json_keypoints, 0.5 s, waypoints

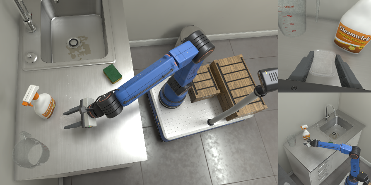R 1023 101 963, 77 -10 -63, -12 -99 0, 57. Camera 849 400 2037, -18 -31 -93, -96 27 9
{"arm": {"points": [930.3, 112.7, 1038.6, 1027.7, 139.4, 963.1, 1018.4, 62.8, 963.5]}}

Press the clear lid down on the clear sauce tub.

{"arm": {"points": [930.7, 112.5, 1043.6, 1029.6, 155.8, 967.6, 1016.4, 46.5, 967.9]}}
